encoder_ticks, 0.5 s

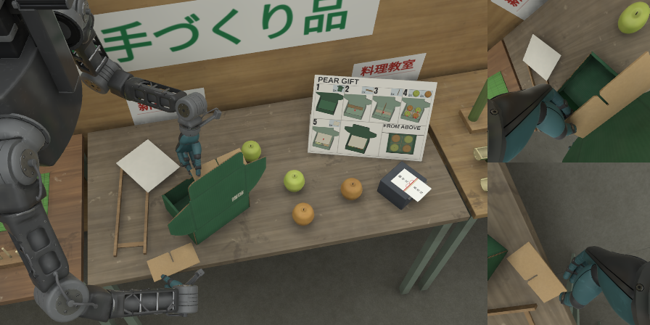R joints 10 36 -50 65 74 -67 49, 260 -223 843, -67 65 -36, 28 -23 -93, 26, tips 15 26 124, 24 67 125, 6 68 125, -10 40 66. L joints -7 16 -24 113 36 -95 155, 347 66 1035, 24 -78 -58, 54 -40 75, 0, tips 16 -37 125, 24 -50 125, 6 -51 124, -10 -43 55. Torso joints 646. Base. Camera 581 -815 2349, -5 57 -82, 100 4 -4
2165,2461,1478,2788,2892,1291,2609,26,15,26,124,24,67,125,6,68,125,-10,40,66,1971,2234,1780,3329,2457,966,3807,0,16,-37,125,24,-50,125,6,-51,124,-10,-43,55,646,0,0,2048

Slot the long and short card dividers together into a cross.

2182,2429,1473,2716,2897,1281,2564,26,15,26,124,24,68,125,6,68,126,-10,40,66,1971,2234,1780,3329,2458,966,3806,0,18,-48,121,23,-45,123,6,-48,123,-10,-43,55,646,0,0,2048
